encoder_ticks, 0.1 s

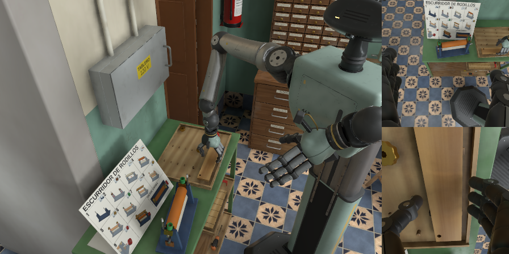R joints 47 88 -106 111 -32 -19 -28, 226 -478 60, 0 0 -100, -64 77 0, 64, tips 0 -42 145, 23 40 147, 0 40 147, -23 40 146. L joints 103 62 -54 142 -71 17 -143, 415 88 621, 40 -62 -68, -85 -53 -2, 126, tips 0 76 145, 23 -74 147, 0 -74 147, -23 -74 147. Torso joints 940. Base. Camera 890 467 1195, -39 -67 -63, -85 53 -3
2578,3055,841,3313,1680,1831,1734,64,0,-42,145,23,40,147,0,40,147,-23,40,146,3217,2751,1437,3660,1241,2241,425,126,0,76,145,23,-74,147,0,-74,147,-23,-74,147,940,0,0,2048

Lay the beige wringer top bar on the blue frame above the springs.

2564,3035,834,3290,1703,1832,1731,65,0,-41,145,23,40,147,0,41,147,-23,39,146,3218,2752,1438,3661,1242,2241,426,126,0,76,145,23,-74,147,0,-74,147,-23,-74,147,940,0,0,2048
